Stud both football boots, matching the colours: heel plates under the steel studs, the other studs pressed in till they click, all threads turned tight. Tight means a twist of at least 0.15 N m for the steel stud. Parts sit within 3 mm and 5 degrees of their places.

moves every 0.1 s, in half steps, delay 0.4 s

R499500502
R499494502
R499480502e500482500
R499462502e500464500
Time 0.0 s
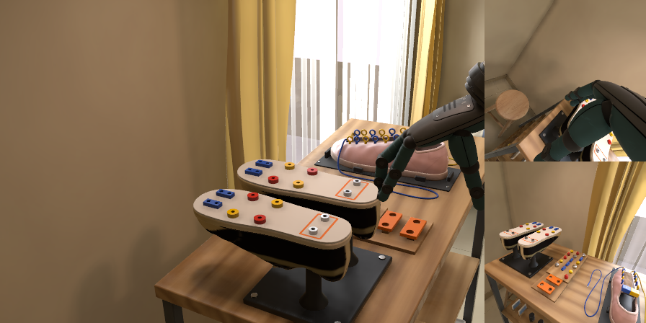C525 R546573381500600500406500534080t513490603i518589604m503590605e648533359

R500446503e500448500
R500444503e500442500
R500454503e500448500
R499472502
hold
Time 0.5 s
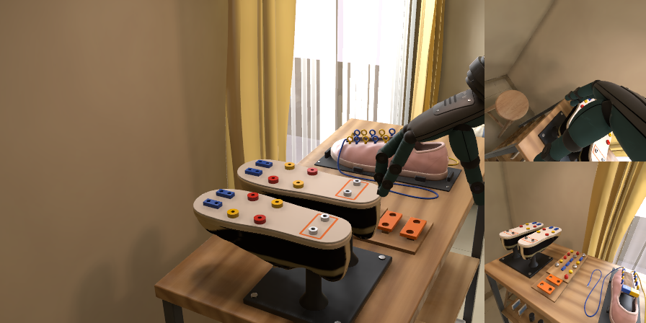C525 R546571381500600500406500534080t513490603i518589604m503590605e648531359

hold
hold
B501499499
B505493495
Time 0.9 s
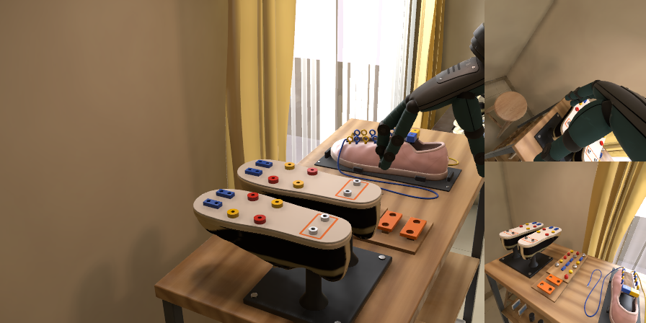C525 R546563381500600500406500534080t513490603i518589604m503590605e648523359

B513483488
B522470480
B529460473
B535452467
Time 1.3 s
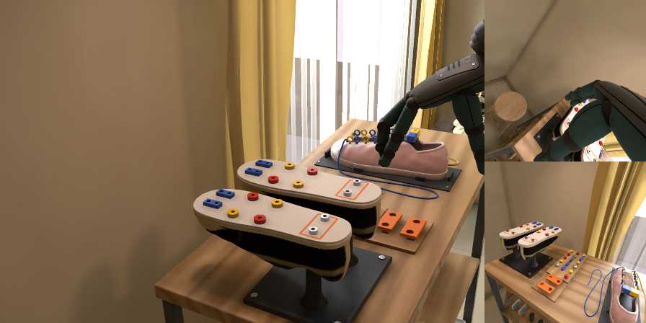C525 R546563381500600500406500534080t513490603i518589604m503590605e648523360

B538447464
B539446463
B536448464
B533454468
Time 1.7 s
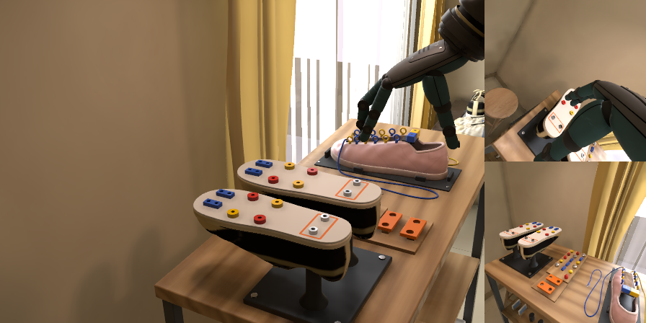C525 R544563403500600500408500539080t513490603i518589604m503590605e645523372

B527462474
B520473481
B511485489
hold
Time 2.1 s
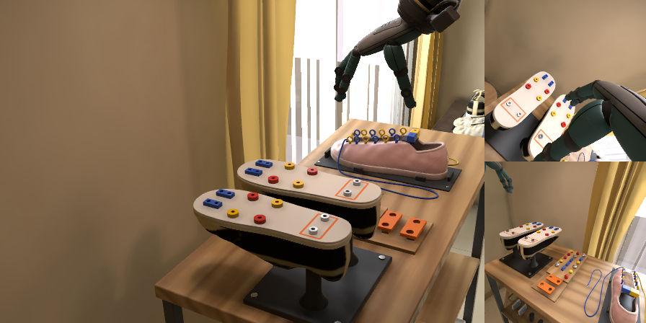C525 R542563439500600500412500548080t513490603i518589604m503590605e640523397

hold
hold
hold
hold
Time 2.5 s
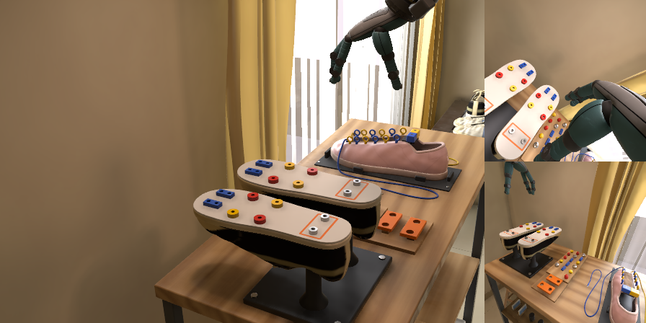C525 R543563456500600500415500552080t513490603i518589604m503590605e638523412

hold
R500502504500498500500
R503518515500486500500t500505501i500495501m500495500
R507536529500472500500
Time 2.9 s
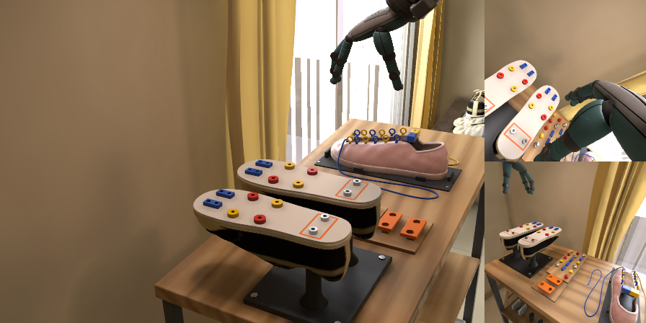C525 R543563455500600500415500552080t513490603i518589604m503590605e638523412

R510552541500460500500t500504501i500495501m500495500
R513562548500452500500t500505501m500499500
R513566552500448500500t500511501i500494501m500498500
R515566553500448500500t500503500i500499500m500499500
R515568553500446500500t500498500i500501500
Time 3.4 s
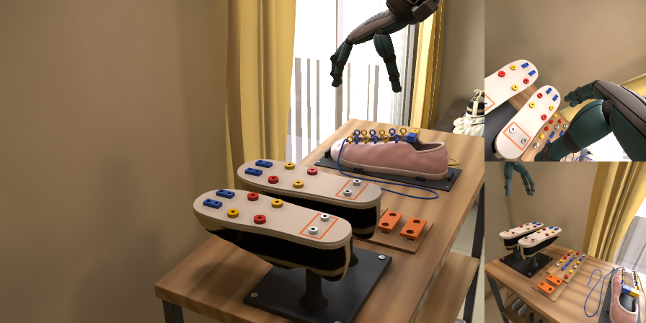C525 R543565456500600500412500548080t513493604i518585605m503586605e638523413

R514566555500446500500t500494499
R515568553502446501500
R514566555502446501500
R515568553502448501500
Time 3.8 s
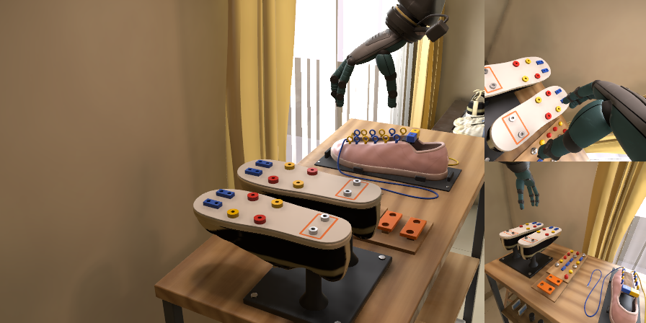C525 R545575463500600500403500523068t513501605i518580606m503584605e636522417

R516568551500446500500
R519570544500446500500
R525574538500446500500
R539586530500446500500
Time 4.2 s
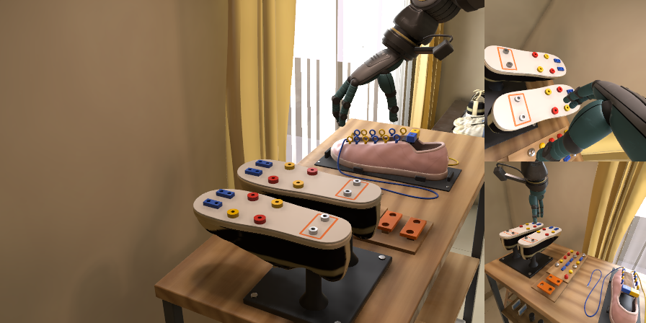C525 R547585472500600500400500494075t513496604i518583606m503584605e627522422

R552600521500446500500
R562610511500446500500
R571614504500446500500
R573614498500446500500
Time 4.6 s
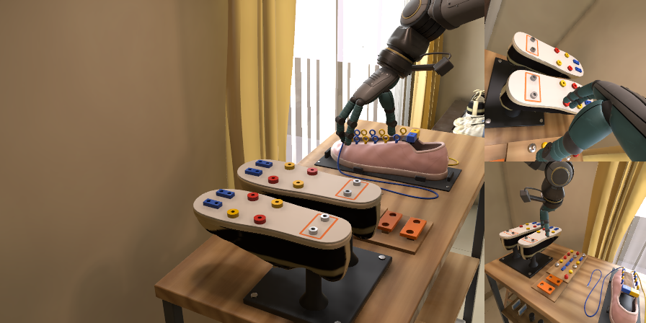C525 R550596479500600500406500466076t513495604i518583606m503584605e615525430

R575614495500446500500
R568606495500448500500
R561600496500452500500
R545592497500466500500
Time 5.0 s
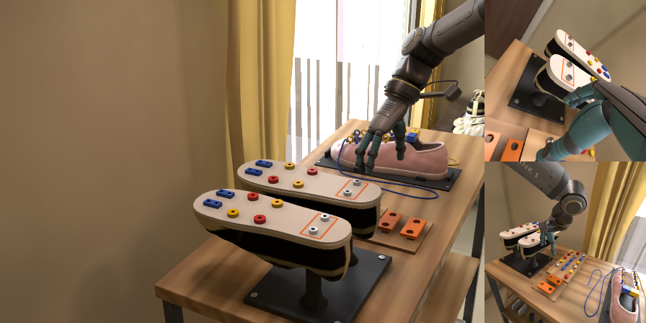C525 R559612481500600500420500440076t513495604i518583606m503584605e608529438

R530582498
R516558500
R507532499
hold
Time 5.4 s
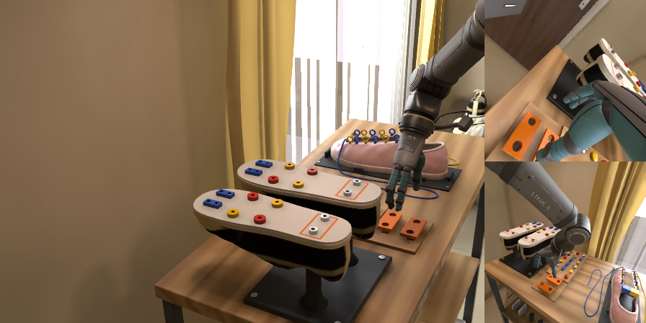C525 R570630481500600500440500420076t513495604i518583606m503584605e603535446

hold
hold
R499506502
R499514502e489510503
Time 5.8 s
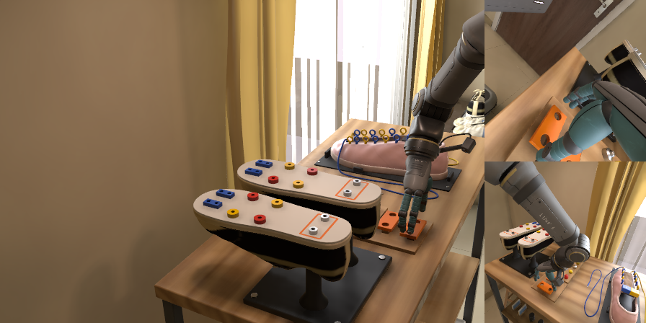C525 R574640480500600500447500415076t513495604i518583606m503584605e600539451

R499520502
R499522502t500504500i500498500m500497500
R499518502t500506500i500496500m500495500
R499512502m500495500
Rt500505500i500497499m500495500
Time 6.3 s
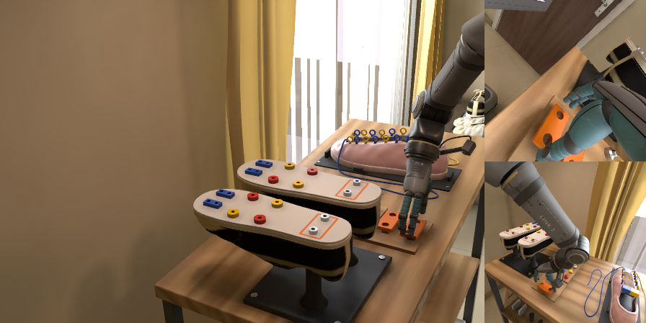C525 R574641481500600500446500416076t513495604i518583606m503584605e600540451

Rt500506500i500497500m500495500
Rt500506500i500496500m500495500
R500500500t500501500i500499500m500499500
Rt500512500i500492500m500496500
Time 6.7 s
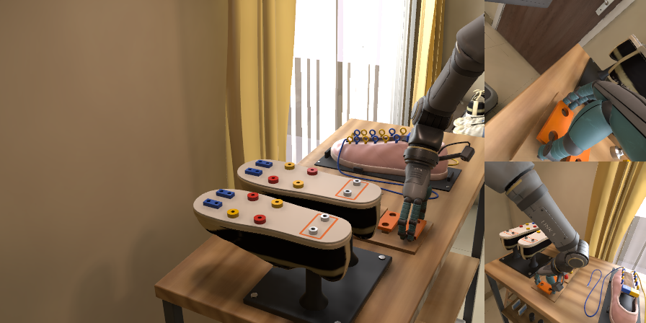C525 R574645481500600500446500416067t513500604i518580606m504580605e598542452

Rt501524498i500485500m500492499
R500498500t502534495i499480499m500489499
R500494500
R500486500t502533495i499478499m500487499
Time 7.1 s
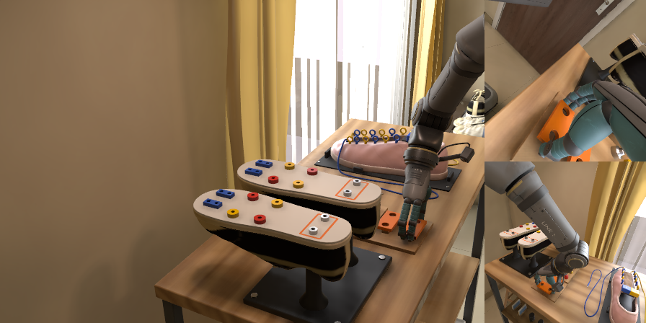C525 R574645481500600500446500416063t513502604i518578605m503578605e598542452

R500474500
R494448499
R488420498
R474394493
R463376489
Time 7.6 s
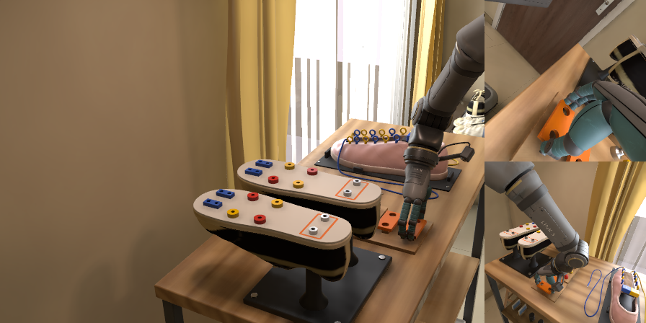C525 R574644481500600500446500416060t513504604i517577605m503577605e598541452

R453366486
R448362483
R442364481500498500500
R437372473
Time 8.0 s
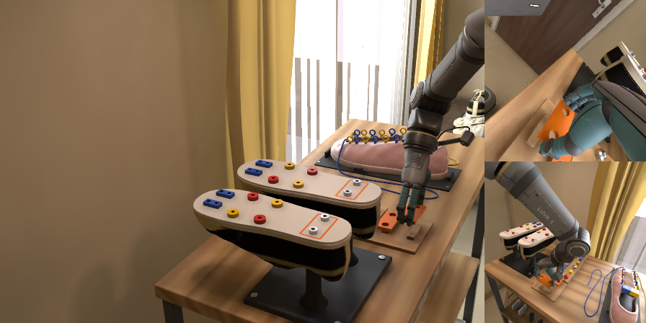C525 R572634480500600500446500416060t513504605i517576605m503576605e601537448

R423398452
R412428431
R401460409
R398482398
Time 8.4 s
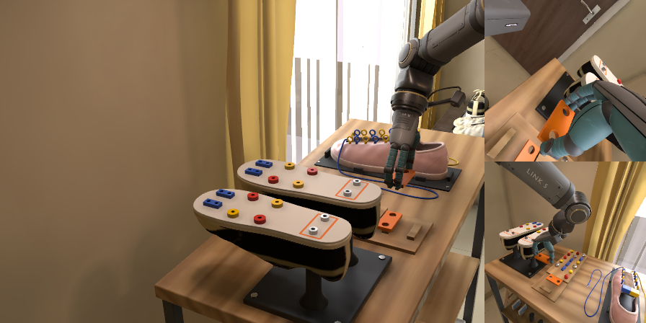C525 R564613478500600500447500415060t513504605i517576605m503576605e607530440

R396496393
R396502393t501533494e472504472
R396502393
R398504394499498502500
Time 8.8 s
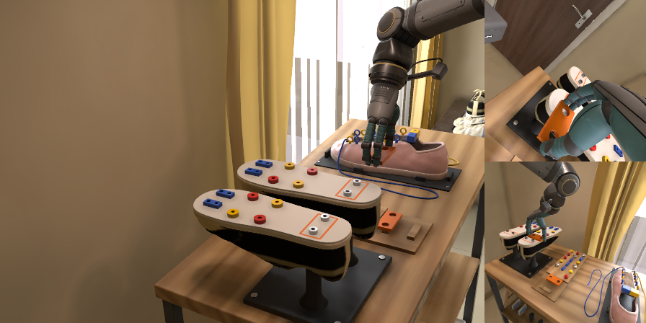C525 R552599469500600501447501415060t513504605i517576605m503576605e608528434

R400506395
R406512400
R427530425
R455544453
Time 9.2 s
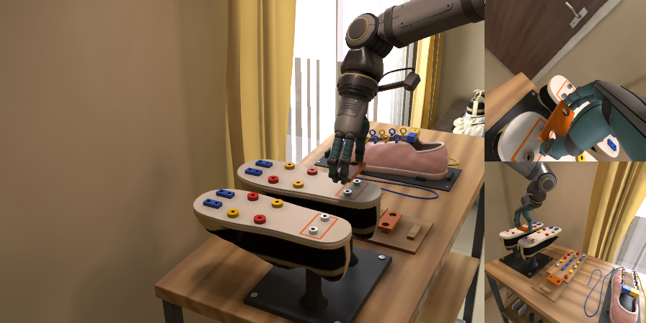C525 R536599452501600501447501415060t513504604i517576605m503577605e605528430

R479542480
hold
hold
hold
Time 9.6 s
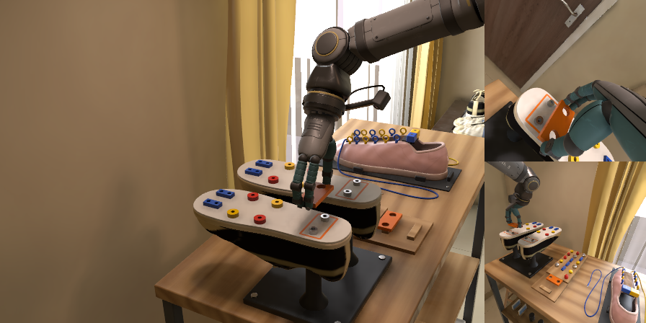C525 R521601436500600500448501414060t513504604i517576605m503577605e598531427

hold
hold
hold
R501498503
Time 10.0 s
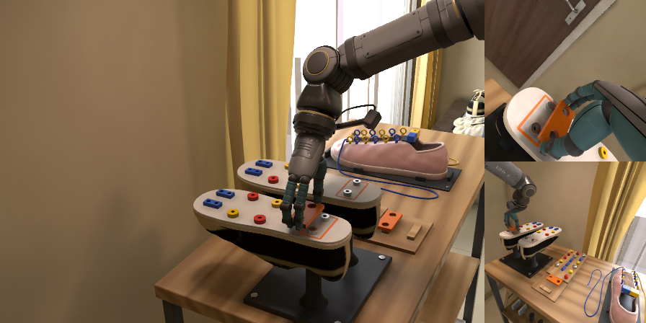C525 R518606433500600500448500415060t513504604i517576605m503577605e596532427

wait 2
R516498495
R530498486
R534500484
R527502487
R514506494499498497500
R505506498
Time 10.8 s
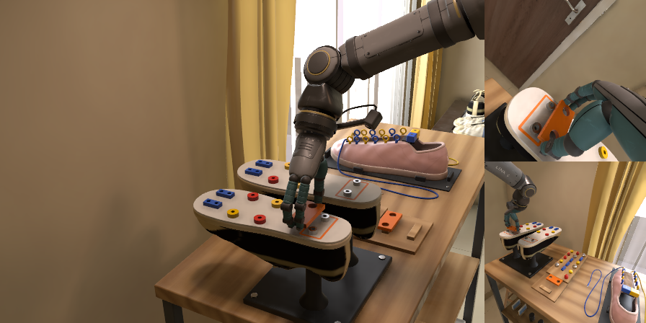C525 R519606433500600500448500415060t513504604i517576605m503577605e596532427

R502510501
R501512503
R501510503
hold
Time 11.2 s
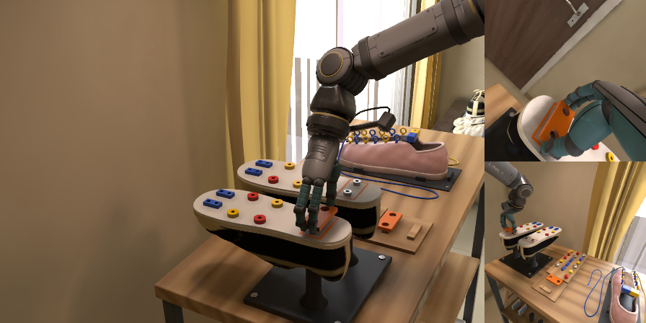C525 R523607431500600500448500414060t513504604i517576605m503577605e600530426

hold
R496502503500502500500
R495500502
R496500500
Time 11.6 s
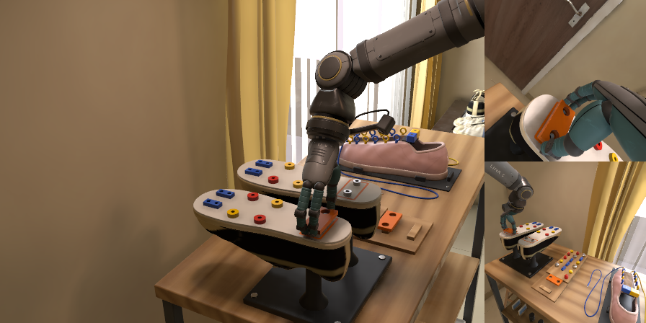C525 R523608431500600500449500414060t513504604i517576605m503577605e599530426

R497500496
R502500496
R505500496
R507500499
R505498503
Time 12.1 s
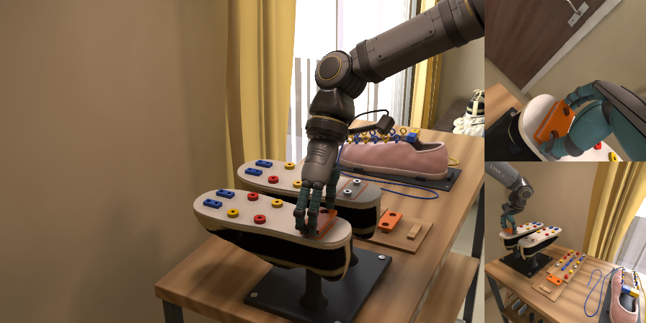C525 R522608431500600500448500415060t513504604i517576605m503577605e599530426

R503498506
R502498508
R500500509
R496500507
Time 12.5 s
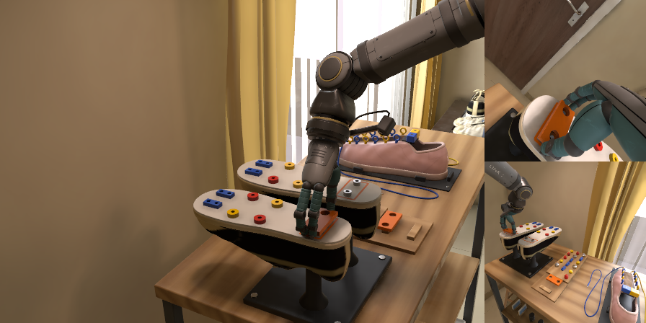C525 R523608430500600500448500415060t512504604i517576605m503577605e599530426

R495500504
R495500502
R497502501
R502504501
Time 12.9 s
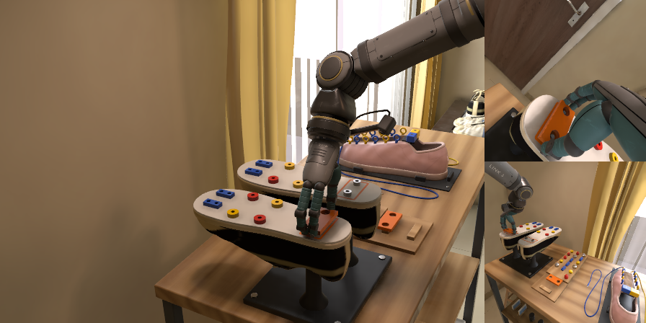C525 R523608431500600500448500415060t512504604i517577605m503577605e599530426

hold
R502502501
hold
hold
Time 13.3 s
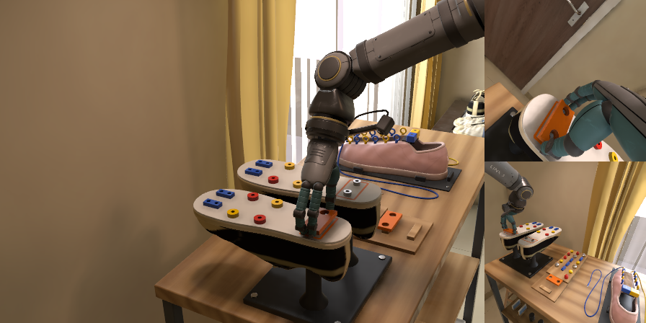C525 R522608431501600500448500415060t513504604i517576606m503577605e599530426

Rt500517499i500489500m500493499
Rt500501500i500500501m500499500
Rt500499500i500501500m500501500
Rt500499500i500502500m500502500
Rt500499500i500502500m500502500
Rt500498500i500503500m500503500
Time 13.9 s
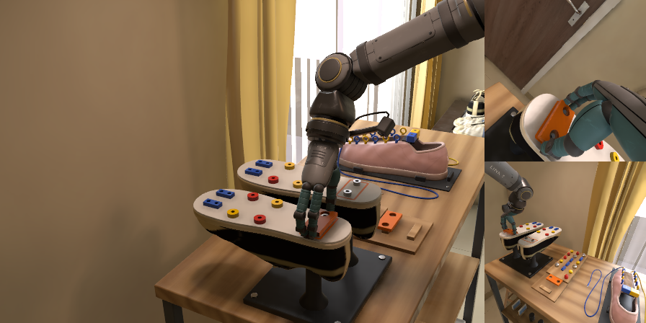C525 R523608431500600500448500415060t513504604i517577605m503577605e599530426

Rt500491500i500507500m500507500
Rt500493500i500505500m500506500
Rt500496500i500502500m500502500
Ri500498500m500499500
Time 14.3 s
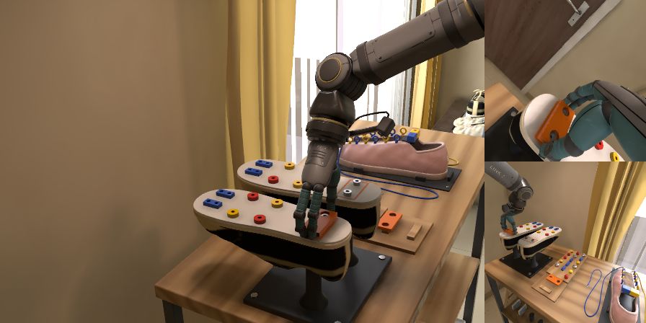C525 R523608431500600500448500415065t512501604i517579606m503579605e599530426

Rt500501500
hold
hold
hold
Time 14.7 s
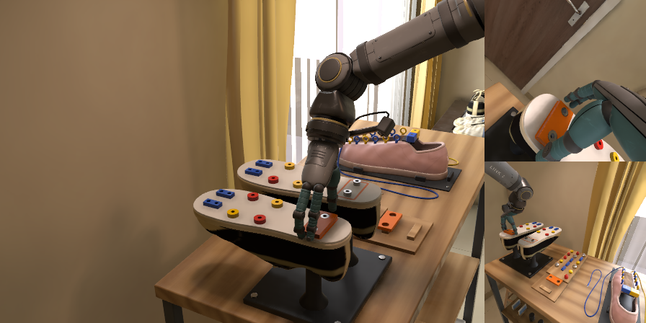C525 R523608431500600500448500415078t512494604i517585605m503585605e599530426

hold
R502498501
R502494501
R502488501
R503470506
R509446516
R524440540
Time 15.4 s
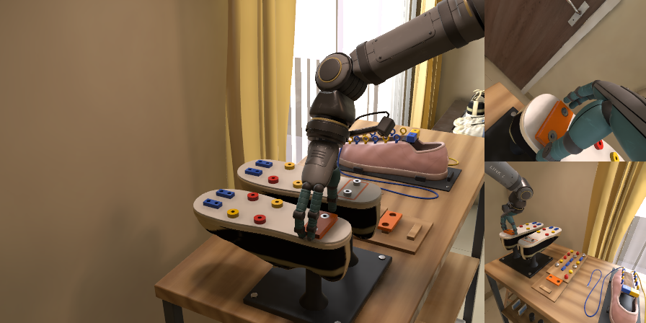C525 R523608431500600500448500415075t512495604i517583605m503584606e599530426

R548454571
R567474599
R578488614
R581494620
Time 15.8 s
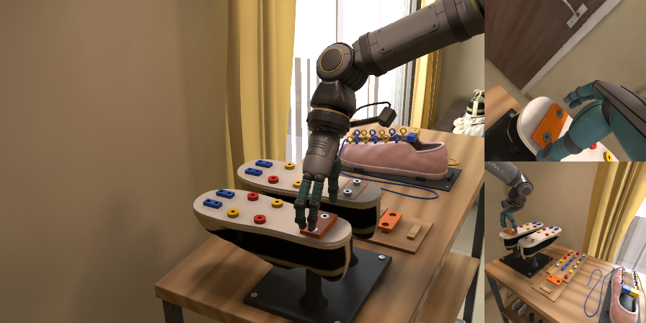C525 R523603432500600500448500415075t512495604i517583605m503584606e600529426

R583496621
R583498621
R583498621e497508530
R582508618
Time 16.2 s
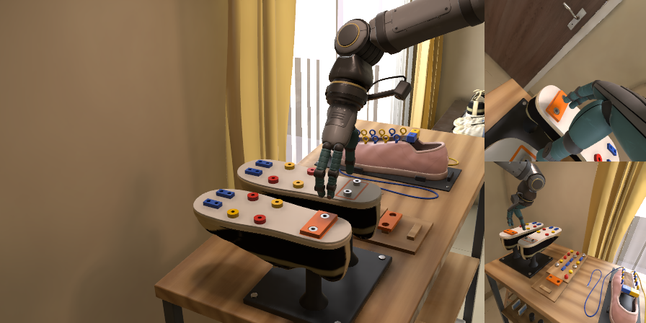C525 R533599446500600500448500415075t512495604i517583605m503584606e605528428

R579522615500502500500
R573552600
R561584580
R548610559
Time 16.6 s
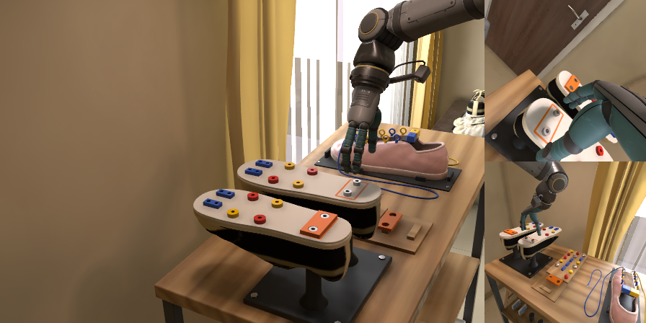C525 R546598465500600500448500415075t512495604i517583605m503584606e606528433

R539626546
R534632538
R531634535
R526624528e467554548
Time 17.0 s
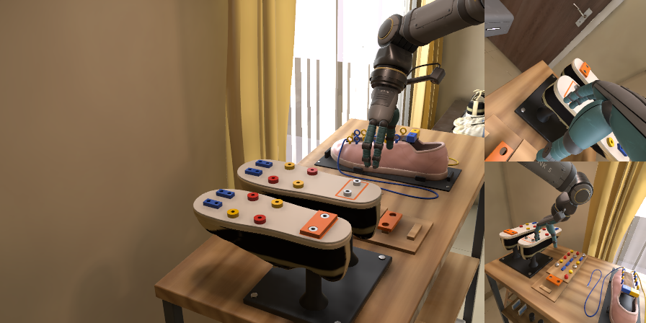C525 R557607480500600499447499415075t512495604i517583605m503584606e604531440

R519608519e470550539
R512578511
R504546505
hold
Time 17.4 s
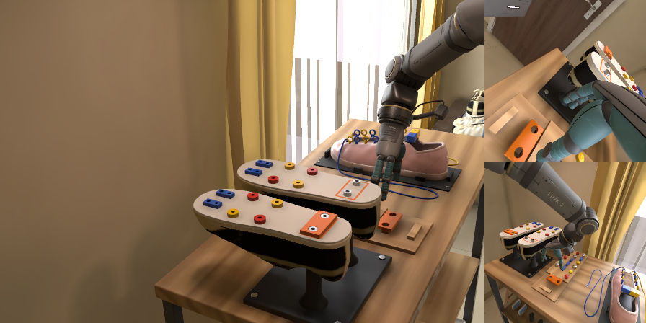C525 R562627486500600499447499415075t512495604i517583605m503584606e599538449

hold
hold
hold
hold
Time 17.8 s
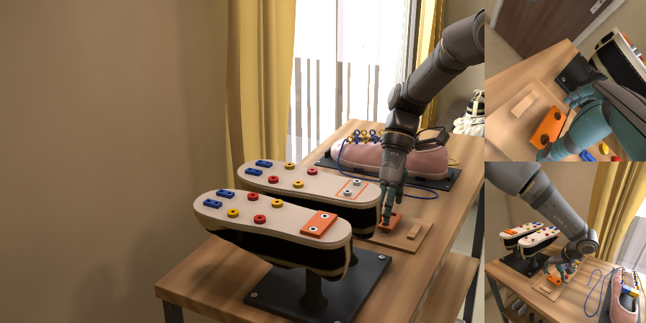C525 R564640488500600499447500415075t512495604i517583605m503584606e595545454

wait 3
R498508499500502500500
R498518499
R500526500
R500526500t500503500i500498500m500498500
R502520501t500505500i500495500m500496500
R500512500t500505500m500496500
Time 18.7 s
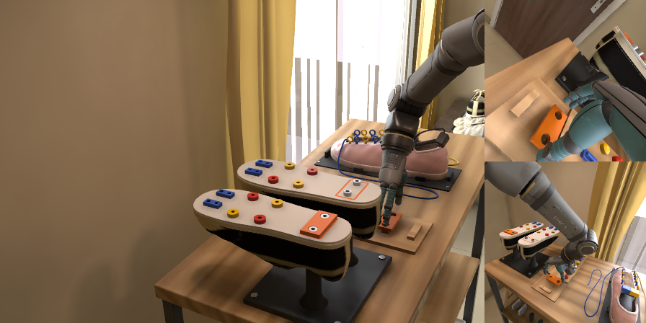C525 R564640488500600500447500415075t512495604i517583605m503584606e595546454

Rt500505500i500496500m500495500
Rt500505500i500496500m500495500
Rt500505500i500496500m500495500
Rt500501500i501500500m500500499
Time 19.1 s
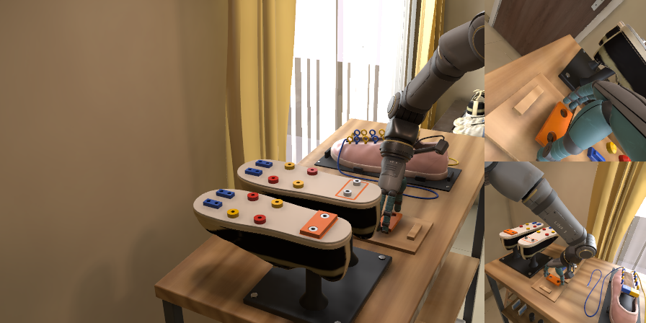C525 R564644488500600500446500416071t512498604i517581605m503582605e594547455

Rt501512501i500494501m500497500
Rt501525498i500486500m500493499
R500496500t502533496i499479499m500489499
R500494500
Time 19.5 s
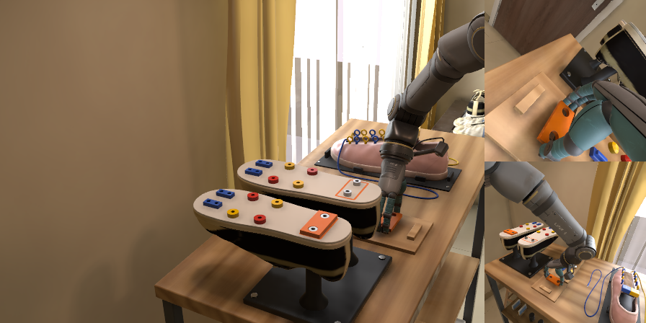C525 R564645488500600500446500416063t513501604i517577605m503577605e594548456

R500486500t502531495i499478498m500488499
R500474500
R496448498
R491420495
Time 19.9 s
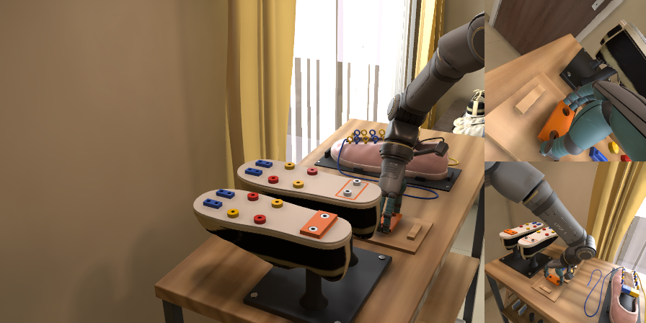C525 R564644488500600500446500416060t513504605i518577606m503577605e594548456

R480392487
R471372478
R465362472
R460358469500498500500
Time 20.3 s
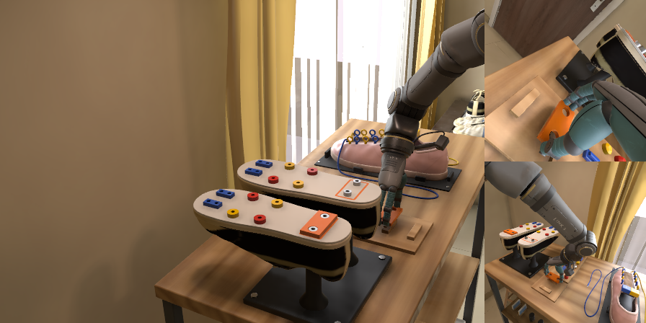C525 R564640488500600500446500416060t513504605i517576605m503577605e595546454

R455362465
R447372456
R432402437e507476454
R414436418
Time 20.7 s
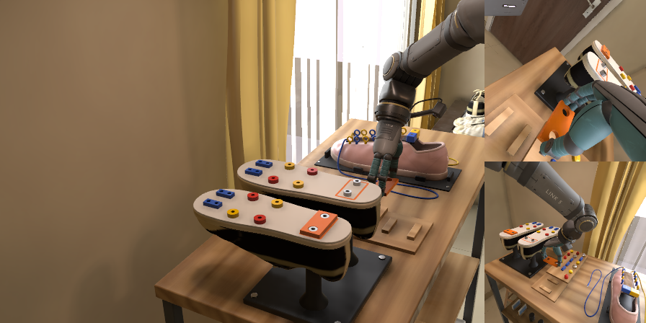C525 R559620485500600500446500416060t513504605i517576605m503577605e599538447

R403472405t500532495i500479499m501489499
R403500405500498500500
R426526427
R455546453
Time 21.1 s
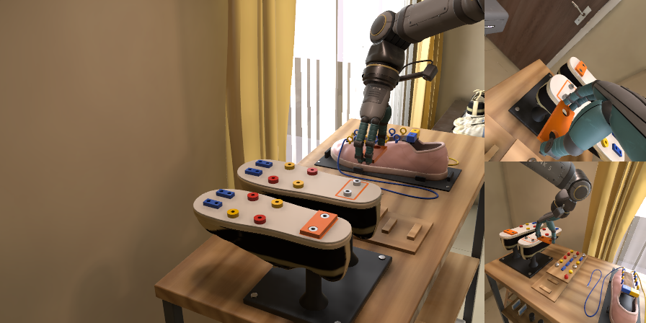C525 R551601477500600500447500415060t513504605i517576605m503577605e603532440

R479542480
R492528494
Rt503531495
hold
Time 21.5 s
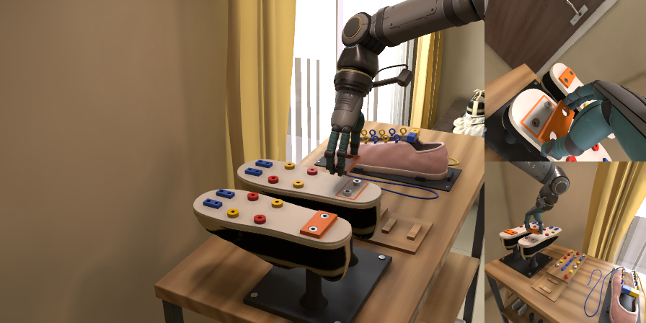C525 R537601463500600501448501415060t511504605i518576606m504577605e601531435

hold
hold
hold
R516500491498504499500
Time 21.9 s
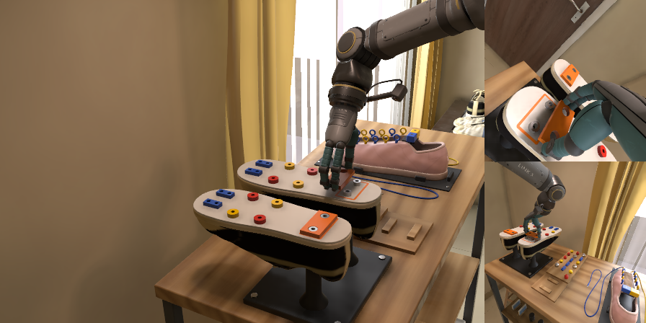C525 R535606462500600500448501415060t511504605i518576606m504577605e599532435

R531502480498506499500
R535502478
R526504485t504531495
R513506493
R504508497
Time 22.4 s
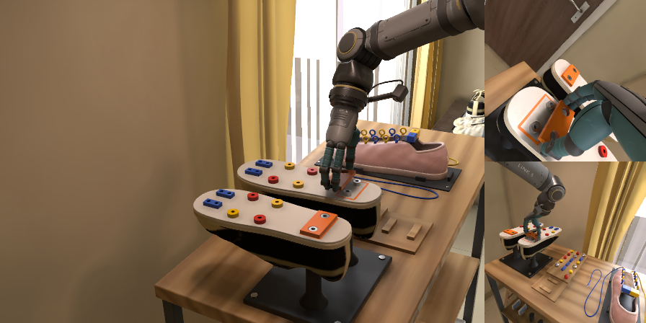C525 R536606461500600500447500415060t512504605i518576606m504577605e599532435

R500512500
R500512500
R502510501
hold
